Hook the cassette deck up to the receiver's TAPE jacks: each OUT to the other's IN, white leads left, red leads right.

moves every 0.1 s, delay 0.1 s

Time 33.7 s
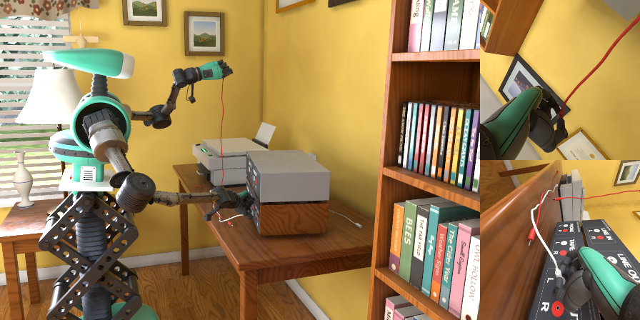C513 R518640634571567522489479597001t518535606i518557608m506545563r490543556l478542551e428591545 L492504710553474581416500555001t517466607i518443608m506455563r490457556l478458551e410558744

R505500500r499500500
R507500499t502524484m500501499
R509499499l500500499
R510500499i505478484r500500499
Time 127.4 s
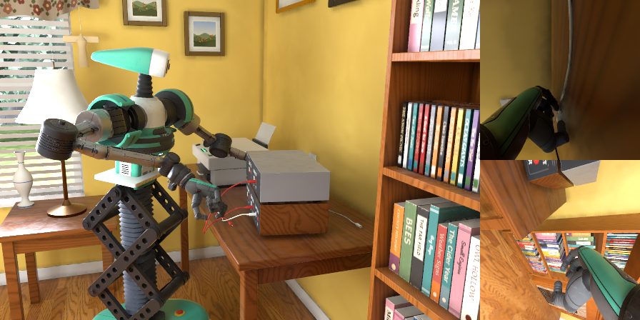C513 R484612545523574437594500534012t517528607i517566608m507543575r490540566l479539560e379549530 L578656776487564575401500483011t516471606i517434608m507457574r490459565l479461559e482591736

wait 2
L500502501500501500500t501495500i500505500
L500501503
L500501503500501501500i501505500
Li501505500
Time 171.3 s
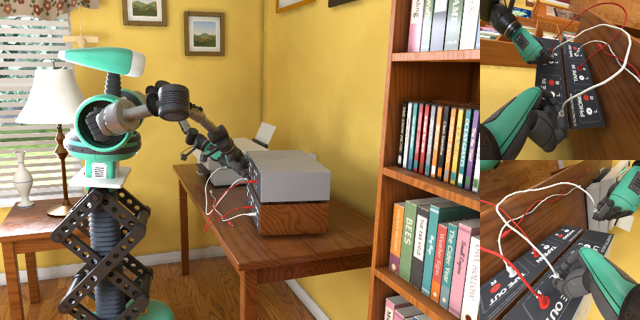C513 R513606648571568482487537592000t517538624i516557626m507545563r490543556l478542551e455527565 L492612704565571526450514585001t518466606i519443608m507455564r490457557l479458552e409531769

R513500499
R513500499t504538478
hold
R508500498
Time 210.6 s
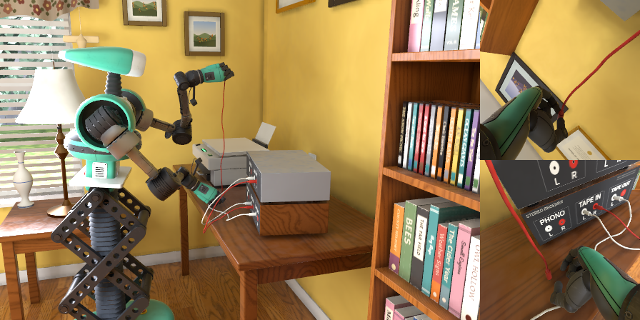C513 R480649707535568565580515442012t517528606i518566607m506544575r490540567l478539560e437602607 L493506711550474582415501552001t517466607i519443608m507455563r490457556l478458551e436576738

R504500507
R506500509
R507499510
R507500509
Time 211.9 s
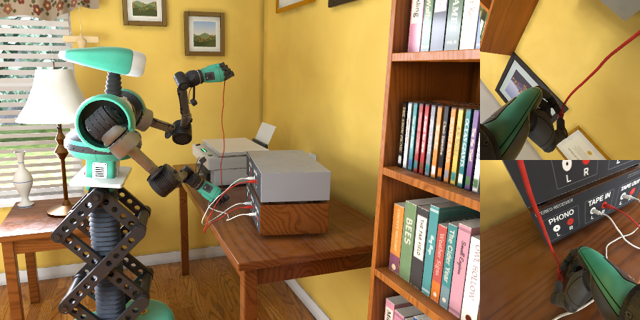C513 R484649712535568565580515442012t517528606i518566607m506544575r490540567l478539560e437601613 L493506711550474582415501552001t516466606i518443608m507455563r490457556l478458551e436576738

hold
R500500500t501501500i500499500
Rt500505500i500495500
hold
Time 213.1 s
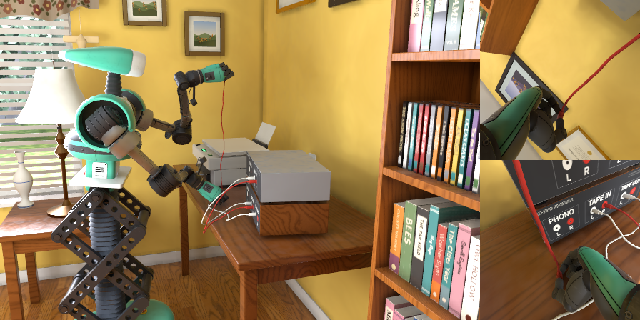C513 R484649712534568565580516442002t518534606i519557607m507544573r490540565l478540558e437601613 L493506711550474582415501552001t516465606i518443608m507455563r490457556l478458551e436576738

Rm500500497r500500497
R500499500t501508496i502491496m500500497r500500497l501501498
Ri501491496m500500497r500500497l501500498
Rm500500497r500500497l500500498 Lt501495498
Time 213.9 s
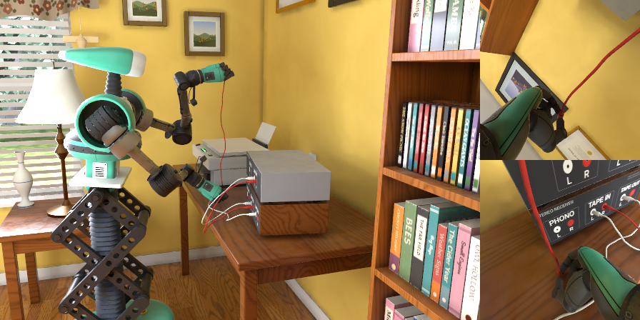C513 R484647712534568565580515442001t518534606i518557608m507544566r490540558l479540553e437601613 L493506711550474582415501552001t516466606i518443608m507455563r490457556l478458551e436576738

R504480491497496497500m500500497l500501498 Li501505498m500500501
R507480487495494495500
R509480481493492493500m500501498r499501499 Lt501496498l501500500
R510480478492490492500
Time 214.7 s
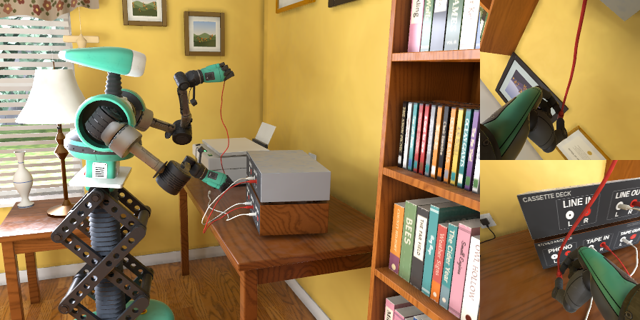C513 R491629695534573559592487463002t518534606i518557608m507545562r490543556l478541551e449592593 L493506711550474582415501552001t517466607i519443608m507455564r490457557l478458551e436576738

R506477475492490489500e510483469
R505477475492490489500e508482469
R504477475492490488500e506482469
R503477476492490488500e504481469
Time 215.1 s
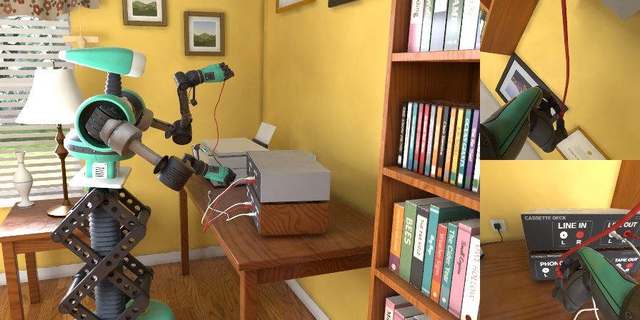C513 R493619685538574555592468479002t518534606i518557608m507545562r490543556l478541551e452585580 L493506711550474582415501552001t517466607i519443608m507455564r490457557l478458551e436576738

R502477476492490488500e502481469
R502477476493490488500e500480469
R502478476493491488500e497480468
R503477475493491488500e495479468
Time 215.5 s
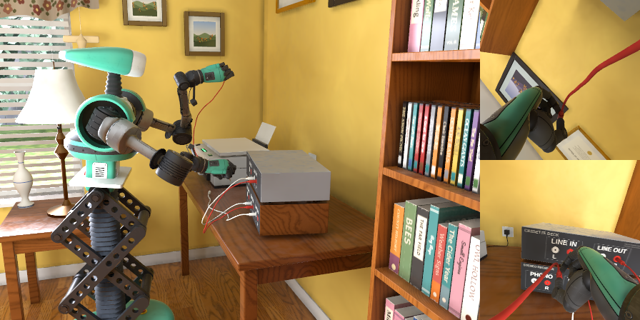C513 R494610675544573553587451496002t518534606i518557608m507545562r490543556l478541551e452577567 L493506711550474582415501552001t516466607i519443608m507455564r490457557l478458551e436576738

R503477475492490488500e493478468
R503478475492490488500e491478468
R503479476492490488500 L500502499500501501500
R503480475492490488500 L502505498499502502500
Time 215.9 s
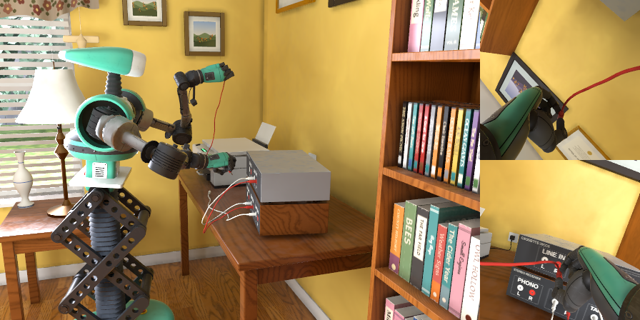C513 R495601664549571551577437514002t518534606i518557608m507545562r490543556l478541551e448568554 L493507710551475582415500553001t516466607i519443608m507455564r490457557l478458551e436576738

R503484475491491489500 L504510496498503504500
R503488475490491489500 L506514495496505506500
R505492475489491490500 L507520493495507508500
R505496475488491491500 L508525491494508510500
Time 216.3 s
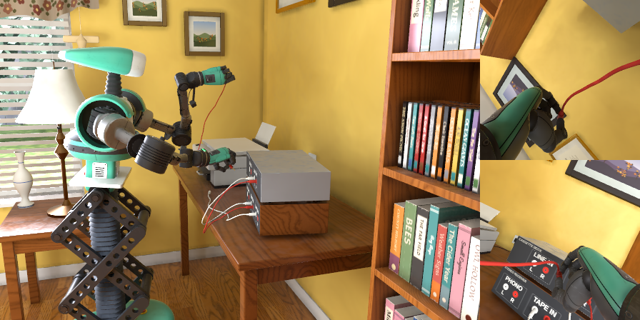C513 R497597655553570548565430530002t518534606i518557608m507545562r490543556l478541551e441561543 L495513708558483580419496558001t516466607i519443608m507455564r490457557l478458551e435579737

R506498476488491491500e482484480 L509531489493510511500
R505499476488491491500 L508536486492512512500
R506500475488492491500 L506540485491513511500
R506500475488492492500 L504542484490513511500
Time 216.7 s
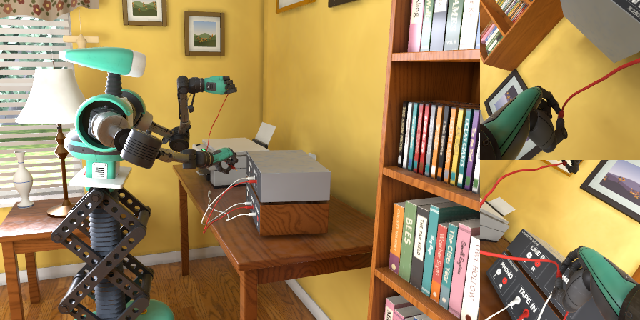C513 R499596644557571541549430552002t518534606i518557608m507545562r490543556l478541551e433556535 L499530702573504569432491573001t516466607i519443608m507455564r490457557l478458551e432586734

R506500476488492492500 L503543483489513511500t502495498
R505500476488492491500 L503543483489513511500
R505501476488491491500 L503544483489513511500r500500501
R506502477489491492500 L503543484490513510500t501495498
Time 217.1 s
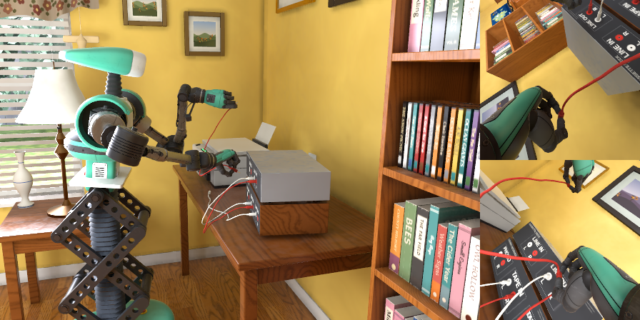C513 R501597635561570537536434566002t518534606i518557608m507545562r490543556l478541551e425553530 L500547695581523554446493584002t518466607i519444608m507455564r490457557l478458551e424596733

R505506481491492493500 L502535487492511508500
R504509486494493495500 L502527490494508506500
R504511489496493496500 L502522492495507506500
R504511489497494496500 L502521492495506505500
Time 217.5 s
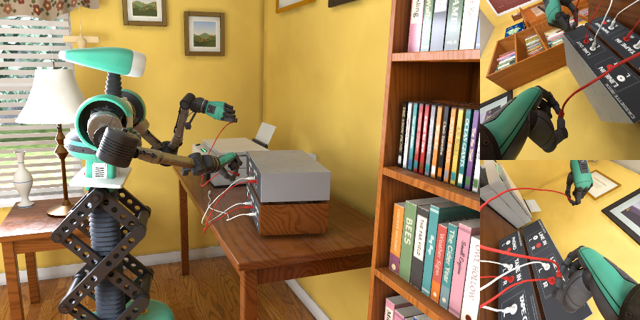C513 R504600628563568536522439576002t518534606i518557608m507545562r490543556l478541551e420555528 L501560689584536541458497591002t518466607i519444608m507455564r490457557l479458551e417602733

R503511491497495497500 L501518494495505504500
R502511493498495498500 L500514495496504503500
R502510495499496498500 L500512496497504503500
R502510495499496498500 L501513496497504503500
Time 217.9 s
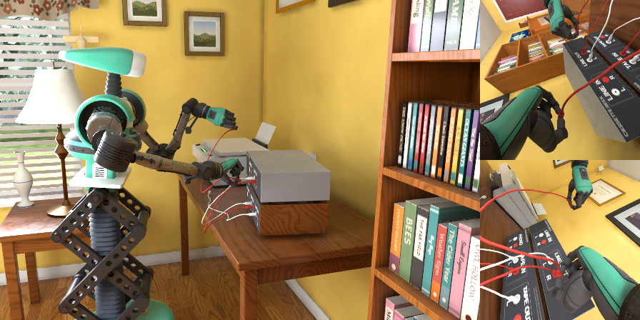C513 R505605625564567538515441579002t518534606i518557608m507545562r490543556l478541551e420556528 L501567687584543532464500593002t518466607i519444608m507455564r490457557l479458551e413604733

R502511496498495498500 L501513495497504503500
R501511496498495498500e509490503 L501513495497504503500
R501513494498495498500e511487504 L500515495497504503500
R503524488496494495500 L499528492494507505500
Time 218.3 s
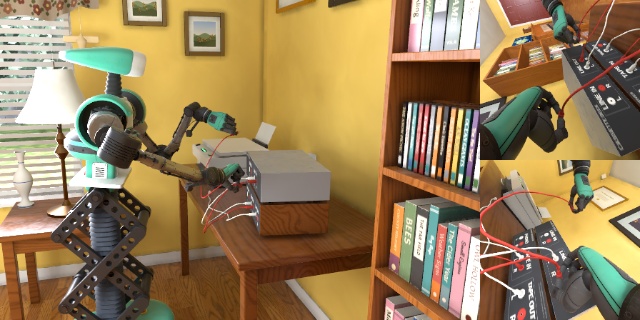C513 R506610622563566541507443582002t518534606i518557608m507545562r490543556l478541551e423553529 L502574684584548525470503595002t518466607i519444608m507455564r490457557l479458551e410606733

R502538484494492492500 L497543488491510507500
R499545483493493490500 L494551487490510507500t500495498i501505497e466515500
R498543485493496489500 L493550487490509506500e466513499
R500538491494499490500 L497545487491508505500i501504497r499500499e474509499
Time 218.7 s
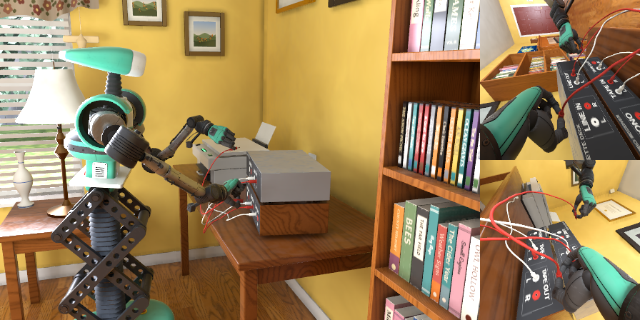C513 R506625616568561540494450586002t518534606i518557608m507545562r490543556l478541551e427556531 L499592679581557508481513597002t517466607i519444608m507455564r490457557l479458552e398611734

R505531498495500492500 L503539489492507504500
R510522505497500495500 L510529490494505504500
R513514508 L515518491496504503500
R511507507 L514509493
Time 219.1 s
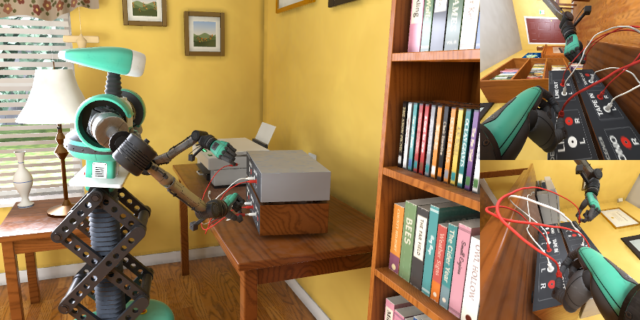C513 R510635617572557538490454588002t518534606i518557608m507545562r490543556l478541551e432562536 L502605674578562497488520597001t517466607i519443608m507455564r489457557l478458551e396612733

R507503504 L509505496499502501500
R502501502 L504502498
hold
hold
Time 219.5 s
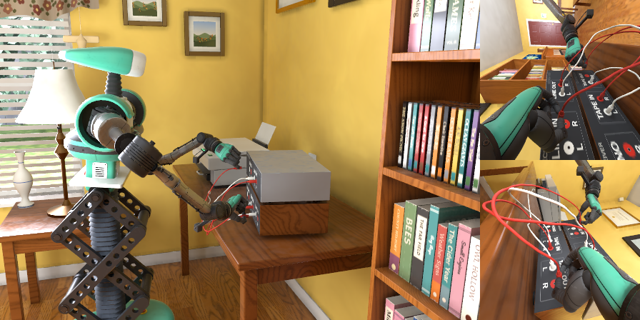C513 R512636618572558538490454588002t518534606i518557608m507545562r490543556l478541551e434562537 L505606672578563495489521597001t517466607i519443608m507455564r489457557l478458551e398611732

hold
R500500500
Rt500508496
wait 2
R501501502500500499500 L501500500
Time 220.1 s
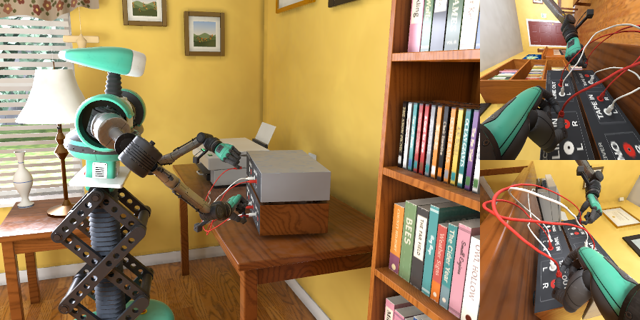C513 R512636618572558538490454588002t518534606i518557608m507545562r490543556l478541551e434563537 L505606672578563495489521597001t517466607i519443608m507455564r489457557l478458551e398611732

R504503503500499499500 L502501499500500501500
R507507506500497500500 L504502499500500502500
R509508507500497500500 L505504499500500503500
R509507507500498500500 L507505499499501503500
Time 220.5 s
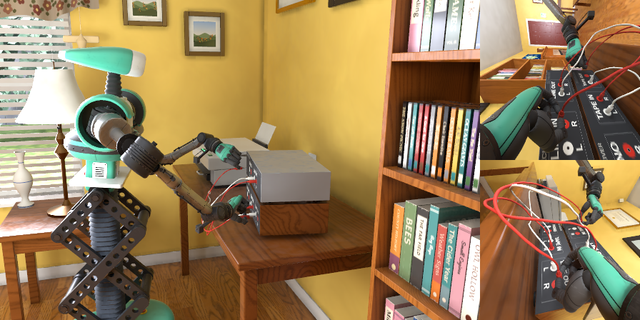C513 R514639621572557540487454588002t518534606i518557608m507545562r490543556l478541551e437564541 L506608672576565495489521597001t517466607i519443608m507455564r489457557l478458551e400611732

R508504504500499500500 L507505498499501503500
R506502502 L506505498499501503500
R504500501 L505504498500501503500
R504500500 L504503499
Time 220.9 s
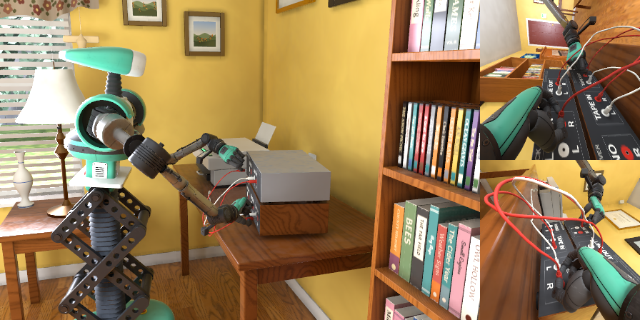C513 R517640622571557541486454588002t518534606i518557608m507545562r490543556l478541551e440565543 L508610671574567494489521597001t517466607i519443608m507455564r489457557l478458551e403610731

R504499500 L503502500500500501500
R503500500 L501501500
R503499501
hold
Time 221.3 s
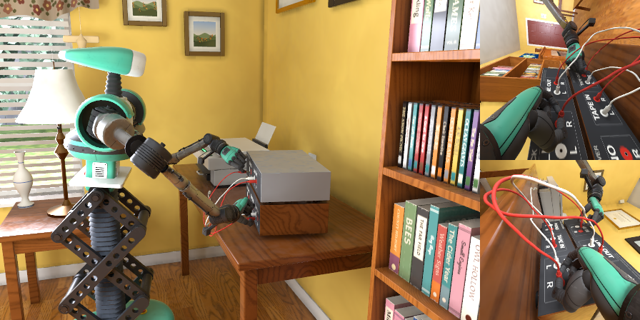C513 R518640622571557541486454588002t518534606i518557608m507545562r490543556l478541551e440565544 L509611671573568494489521597001t517466607i519443608m507455564r489457557l478458551e404610731

hold
R502500500
hold
hold
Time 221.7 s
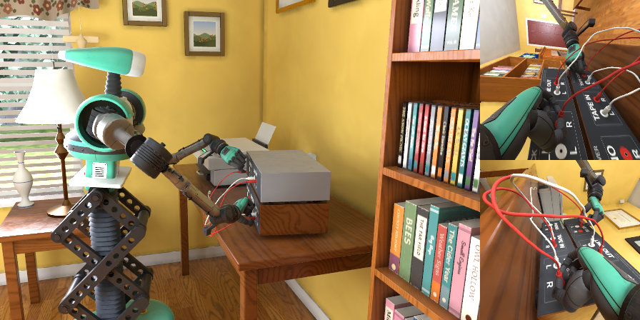C513 R518640622571557541486454588002t518534606i518556608m507545562r490543556l478541551e441565544 L509611671573568494489521597001t517466607i519443608m507455564r489457557l478458551e404610731

hold
R501500500500500499500t500514492i503486491m500500501r500500501
Rt502521487i505480485
R503499500500500499500t502522486i505479484
R505499500t502523485i505478484
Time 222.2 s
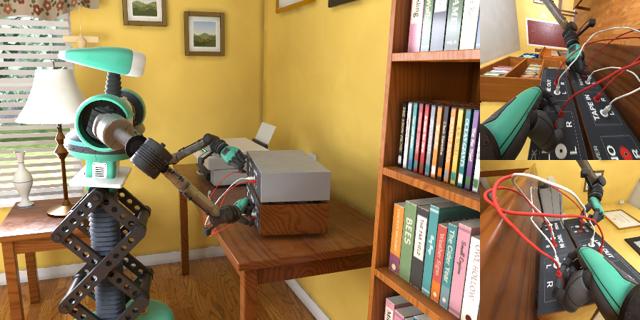C513 R518640622572556541486454588002t518534606i519556608m507545563r490543557l478541551e441565544 L509611671573568494489521597001t517466607i519443608m507455564r489457557l478458551e404610731

R508499500r500500499
R510499500
R510499499
R512499499
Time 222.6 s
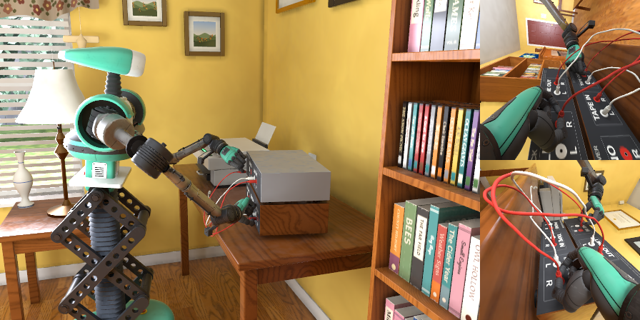C513 R520640622572556541485454588001t518534606i519556608m507545563r490543556l478541551e442565545 L509610671573568494489521597001t517466607i519443608m507455564r489457557l478458551e404610731

R514499500 L502500500500500501500
R515500500 L502501500
L502501500
hold
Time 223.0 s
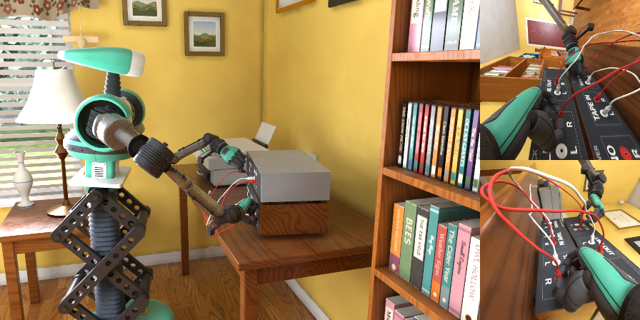C513 R521640622572556541485454588001t519535606i519557608m507545563r490543556l478541551e443566546 L509610671572569494489521597001t517466607i519443608m507455564r489457557l478458551e404610731

R507500499
R504499499
R502499500
R500499500
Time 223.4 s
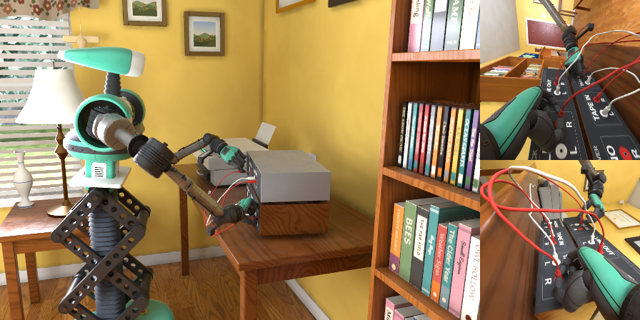C513 R521640622572556541486454588001t519535606i519556608m507545563r490543556l478541551e442565545 L509611671572569494489521597001t517466607i519443608m507455564r489457557l478458551e404610731

hold
hold
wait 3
Rt501513493i503488493 L501500500
Rt500499500i500499500 L502500500
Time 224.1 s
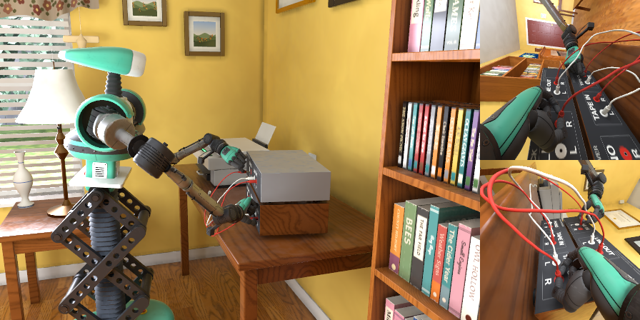C513 R521639622572556541486455588001t518535607i518556609m507545563r490543556l478541551e442565545 L509611671572569494489521597001t517466607i519443608m507455564r489457557l478458551e404610731

Ri500501500 L503500500
R500500500t500498500i500502500 L503500501
Rt500498500i500503500 L503500501
Rt500497500i500503500 L503500501
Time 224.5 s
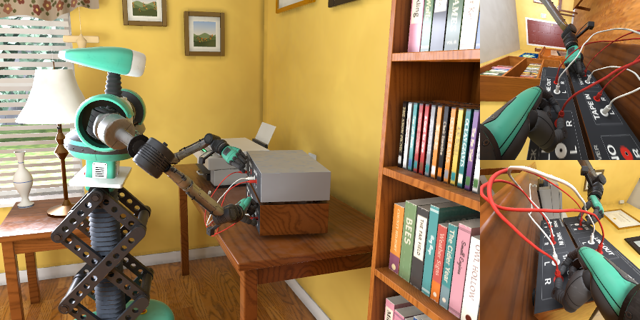C513 R521639622572556541486455588004t518533606i518558609m507545563r490543556l478541551e442565545 L511611671572569494489521597001t517466607i519443608m507455564r489457557l478458551e405610731

Rt500494501i499508500m500499504r500499504l500499502 L503499500
Rt499497500i499506499m500498507l500498505 L503499500
Rm500499507r500497504 L503500500
Rm500500506r500499505 L503500501
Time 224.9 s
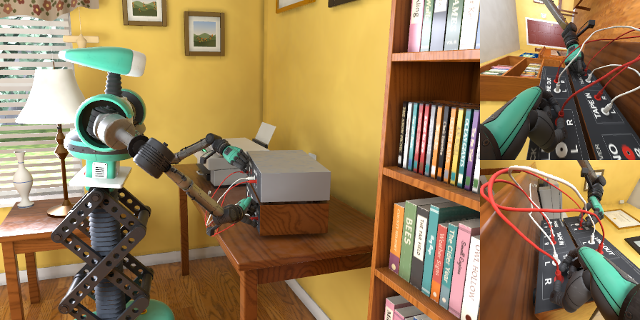C513 R521640622572556541486455588011t518528607i517565608m507543570r490541560l478539555e442565545 L512611671572569494489521597001t517466607i519443607m507455564r489457557l478458551e406609730

Rm500500504r500499505l501500502 Li500504499
Rr500500504 Lt501494497
Rl501500502 Lt501493497i501505498
Rr500500501l500500502 Lt501493496i501507496m500500499
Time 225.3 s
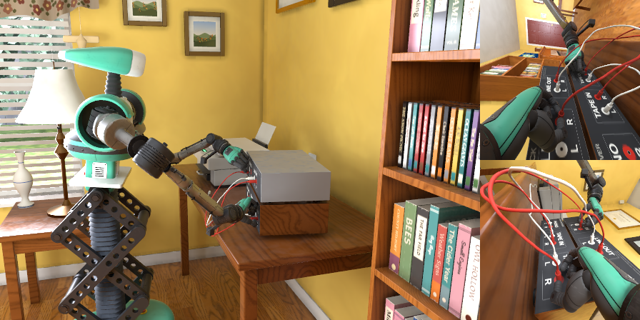C513 R521640622572556541486454588011t518529607i517565608m507543573r490540565l479539558e442565545 L512611671572569494489521597001t518465606i519443608m507455564r489457557l478458551e406609730

Rm500500501 Lt501492496
Rl500500501 Lt501491496i502508496
Lt501491495i502509495r500499499
hold
